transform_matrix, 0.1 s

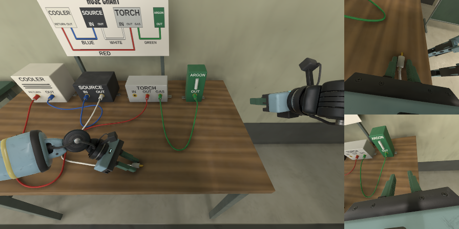R 515 -291 1079, 76 16 -63, 20 -98 0, 32. L 390 145 868, -8 -74 -67, -99 10 0, 26. Base. Head 0 46. Camera 158 0 1381, 69 0 -72, 0 -100 0
right matrix: 0.622 0.204 0.756 0.515 0.126 -0.979 0.161 -0.291 0.773 -0.005 -0.635 1.079; gripper: 0.032
left matrix: -0.070 -0.995 -0.077 0.390 -0.669 0.104 -0.736 0.145 0.740 0.000 -0.672 0.868; gripper: 0.026
base: 0.000 0.000 0.000
head: -0.001 0.803

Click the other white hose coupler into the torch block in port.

left matrix: -0.070 -0.995 -0.075 0.390 -0.669 0.103 -0.736 0.145 0.740 -0.001 -0.673 0.868; gripper: 0.000
base: 0.000 0.000 -0.001
